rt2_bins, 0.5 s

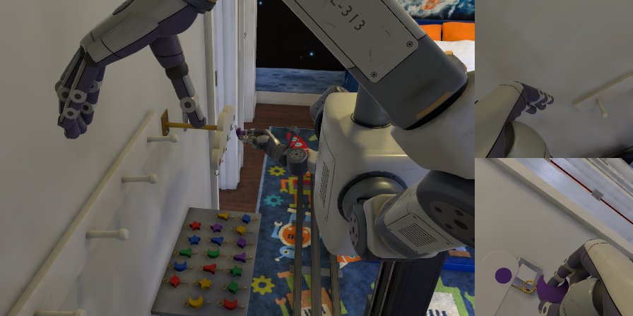R 301 -537 393, 99 -13 8, -13 -99 -3, 7, tips 15 31 124, 15 61 125, 6 45 63, -10 42 56, -22 41 51. L 413 369 921, 0 0 -100, -100 0 0, 96, tips 15 12 123, 21 -106 124, 4 -106 125, -13 -107 122, -28 -104 102. Base. Camera 310 763 1120, 1 -85 -53, -100 -1 0

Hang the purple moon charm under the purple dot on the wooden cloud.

0 139 126 120 124 100 128 255 128 128 128 128 128 128 128 128 128 128 128 128 128 128 128 128 128 128 128 128 128 0 128 128 128 128 128 128 128 128 128 128 128 128 128 128 128 128 128 128
